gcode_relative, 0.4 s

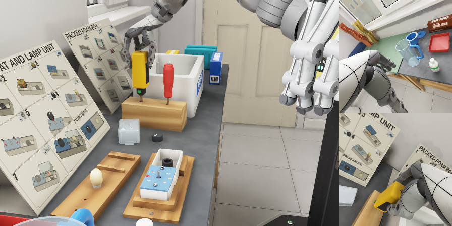R 446 -435 192, -1 0 -100, 60 -80 0, 36, tips 14 23 134, 26 75 136, 7 76 135, -11 47 60. L 618 268 340, 0 0 -100, -100 0 0, 104, tips 9 10 133, 25 -112 135, 6 -113 135, -11 -113 131. Base. Camera 947 449 443, -52 -76 -38, -82 57 0

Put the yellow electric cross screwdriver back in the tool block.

T1 G91 G1 X0.0 Y0.0 Z0.0 A0.0 B0.0 C0.0 S42.8
T1 M100 (thumb) -2.4 -22.4 4.6
T1 M100 (index) 1.3 13.0 2.2
T1 M100 (middle) 0.6 12.4 2.8
